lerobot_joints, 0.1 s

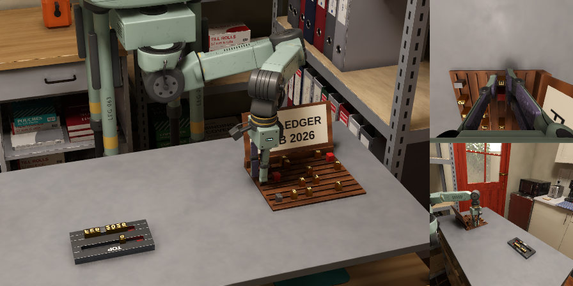R joints -82 101 76 119 73 97 54, 603 144 39, 0 0 -100, -100 5 0, 16. Torso joints 597. Base. Camera 1943 -467 998, -81 29 -51, 34 94 0
{"j1.pos": -82.3, "j2.pos": 100.8, "j3.pos": 75.7, "j4.pos": 119.4, "j5.pos": 73.4, "j6.pos": 96.9, "j7.pos": 53.5, "grip.pos": 14, "t1.pos": 597.4, "forward.pos": 0.0, "left.pos": 0.0, "turn_left.pos": 0.0}

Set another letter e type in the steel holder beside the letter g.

{"j1.pos": -82.3, "j2.pos": 101.1, "j3.pos": 75.2, "j4.pos": 119.1, "j5.pos": 72.9, "j6.pos": 97.2, "j7.pos": 53.6, "grip.pos": 10, "t1.pos": 597.5, "forward.pos": 0.0, "left.pos": 0.0, "turn_left.pos": 0.0}
